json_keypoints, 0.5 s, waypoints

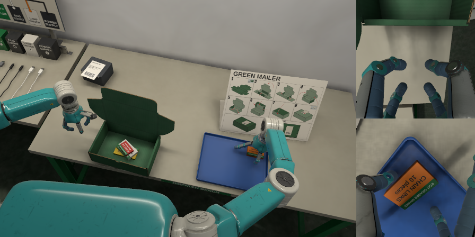R 490 -565 876, -1 0 -100, -99 17 1, 74, tips 0 -44 123, 96 0 108, 0 43 123, -94 0 111. L 486 206 973, 0 0 -100, -83 -56 0, 43, tips 0 28 123, 28 0 123, 0 -29 124, -28 0 123. Base. Camera -133 -191 1983, 57 -1 -82, 7 -100 6
{"right": {"points": [492.1, -565.0, 995.9, 536.6, -572.4, 875.2, 444.3, -556.8, 876.5], "thumb": [0.0, -43.8, 122.8], "index": [96.0, 0.0, 108.5], "middle": [0.0, 43.3, 123.0], "ring": [-93.7, 0.0, 110.8]}, "left": {"points": [486.1, 206.3, 1093.2, 459.8, 188.3, 973.3, 512.2, 223.5, 973.2], "thumb": [0.0, 27.9, 123.3], "index": [27.6, 0.0, 122.9], "middle": [0.0, -28.6, 123.7], "ring": [-27.8, 0.0, 122.9]}, "base": [0.0, 0.0, 0.000]}

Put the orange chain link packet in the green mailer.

{"right": {"points": [492.0, -565.0, 986.0, 536.4, -572.4, 865.5, 444.7, -556.9, 866.6], "thumb": [0.0, -42.0, 122.8], "index": [95.3, 0.0, 109.0], "middle": [0.0, 41.6, 123.0], "ring": [-96.6, 0.0, 108.0]}, "left": {"points": [486.2, 206.3, 1093.2, 460.0, 188.4, 973.3, 512.2, 223.5, 973.1], "thumb": [0.0, 28.0, 123.3], "index": [27.9, 0.0, 122.9], "middle": [0.0, -28.7, 123.6], "ring": [-28.2, 0.0, 123.0]}}
